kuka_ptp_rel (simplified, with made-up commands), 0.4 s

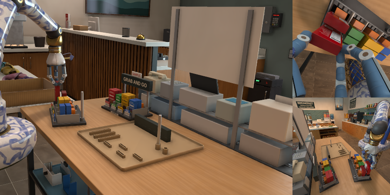R joints -54 34 -13 85 6 61 146, 435 366 162, 4 -1 -100, -27 -96 0, 39, tips 0 -68 147, 7 2 146, -7 2 146. Torso joints 536. Base. Camera -60 -1055 491, 57 78 -25, 81 -58 5

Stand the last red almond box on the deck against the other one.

PTP_REL {A1 0.76, A2 0.35, A3 0.29, A4 0.74, A5 0.70, A6 -1.46, A7 -0.91}
GRIP(24.0)
